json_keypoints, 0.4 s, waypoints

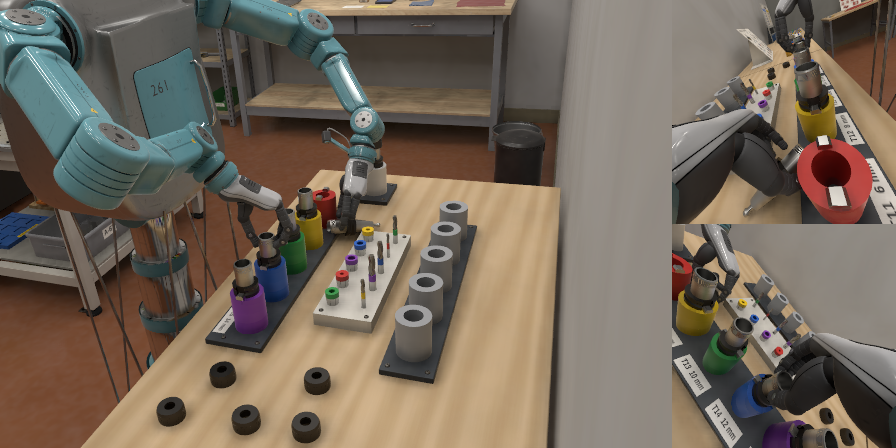R 322 -94 132, 0 0 -100, 96 27 0, 22, tips 15 28 124, 23 65 125, 6 66 125. L 377 172 45, -31 -14 -94, -40 92 0, 28, tips 15 -17 124, 15 -76 125, 6 -44 75. Base. Camera 805 -1008 702, -31 83 -47, 95 32 -6
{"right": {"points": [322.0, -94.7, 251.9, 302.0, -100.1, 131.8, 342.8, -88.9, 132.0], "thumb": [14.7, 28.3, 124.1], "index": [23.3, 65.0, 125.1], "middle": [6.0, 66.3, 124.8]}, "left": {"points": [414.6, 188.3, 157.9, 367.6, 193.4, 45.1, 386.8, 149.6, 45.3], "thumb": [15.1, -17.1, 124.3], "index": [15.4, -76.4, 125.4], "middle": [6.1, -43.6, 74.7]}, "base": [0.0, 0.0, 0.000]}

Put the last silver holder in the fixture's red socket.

{"right": {"points": [321.9, -94.8, 252.8, 309.2, -98.3, 132.7, 335.3, -91.1, 132.8], "thumb": [17.6, 56.4, 113.1], "index": [21.6, 50.3, 120.3], "middle": [5.7, 51.3, 118.0]}, "left": {"points": [414.5, 188.3, 145.6, 367.7, 193.5, 32.7, 386.9, 149.6, 32.9], "thumb": [14.9, -16.8, 124.4], "index": [15.2, -75.8, 125.5], "middle": [6.1, -43.4, 75.1]}, "base": [-0.1, -0.3, 0.000]}
